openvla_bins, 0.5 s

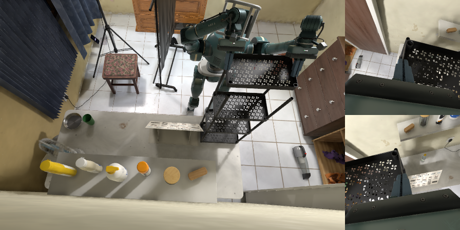R 252 -221 891, -5 89 46, -100 -5 0, 2. L 559 -187 885, -4 89 46, -100 -5 1, 3. Base. Camera 1582, 2 -39 -92

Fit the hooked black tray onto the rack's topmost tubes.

128 128 130 128 128 128 0 128 129 130 128 128 128 1 128 128 128
